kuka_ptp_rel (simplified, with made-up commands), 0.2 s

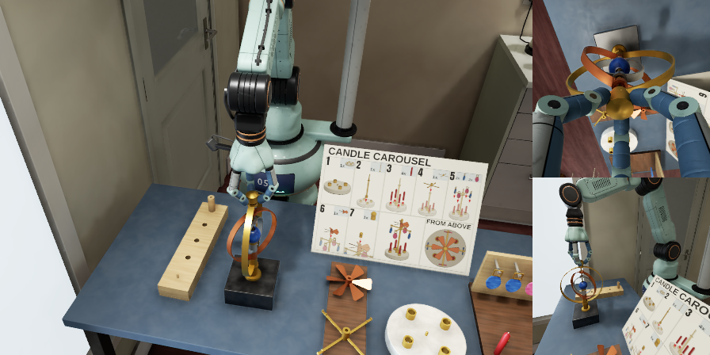R joints -2 18 93 1 66 -138, 495 17 1138, -2 1 -100, -76 65 2, 23, tips 0 -21 146, 16 9 146, -16 10 146. Torso joints 320. Base. Camera 1247 172 1769, -79 -13 -60, -17 98 1

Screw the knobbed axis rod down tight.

PTP_REL {A1 0.11, A2 -0.12, A3 0.27, A4 0.12, A5 -0.32, A6 23.56}
GRIP(8.1)
SET_thumb({thumb_x 0.0, thumb_y 3.4, thumb_z -1.3})
SET_index({index_x -3.2, index_y -1.6, index_z -1.0})
SET_middle({middle_x 4.3, middle_y -3.2, middle_z -2.5})
